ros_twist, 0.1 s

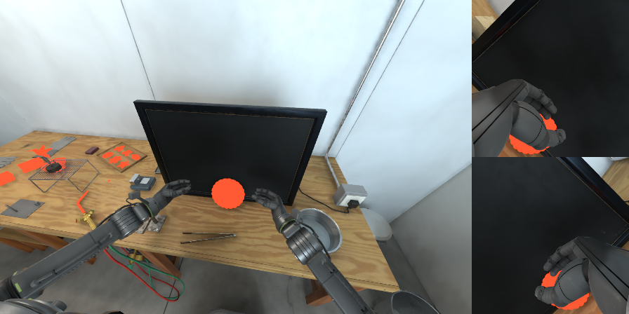R 472 -13 1035, 37 93 2, 88 -34 -33, 24, tips 13 21 104, 18 58 105, 3 58 106, -11 58 102, -23 60 92. L 465 243 1043, 44 -90 3, -85 -41 33, 25, tips 13 -21 104, 18 -58 105, 3 -57 105, -11 -58 102, -24 -59 92. Base. Head 9 41. Camera 134 13 1502, 74 11 -66, 15 -99 0

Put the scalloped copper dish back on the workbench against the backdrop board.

right_twist: {linear: {x: 0.000, y: 0.000, z: 0.000}, angular: {x: 0.00, y: 0.00, z: 0.00}}
right_gripper: {position: 0.024}
right_thumb: {thumb_x: 0.000, thumb_y: 0.000, thumb_z: 0.000}
right_index: {index_x: 0.000, index_y: 0.000, index_z: 0.000}
right_middle: {middle_x: 0.000, middle_y: 0.000, middle_z: 0.000}
right_ring: {ring_x: 0.000, ring_y: 0.000, ring_z: 0.000}
right_little: {little_x: 0.000, little_y: 0.000, little_z: 0.000}
left_twist: {linear: {x: 0.000, y: 0.000, z: 0.000}, angular: {x: 0.00, y: 0.00, z: 0.00}}
left_gripper: {position: 0.025}
left_thumb: {thumb_x: 0.000, thumb_y: 0.000, thumb_z: 0.000}
left_index: {index_x: 0.000, index_y: 0.000, index_z: 0.000}
left_middle: {middle_x: 0.000, middle_y: 0.000, middle_z: 0.000}
left_ring: {ring_x: 0.000, ring_y: 0.000, ring_z: 0.000}
left_little: {little_x: 0.000, little_y: 0.000, little_z: 0.000}
cmd_vel: {linear: {x: 0.000, y: 0.000}, angular: {z: 0.00}}
head: {pan: 0.00, tilt: 0.00}
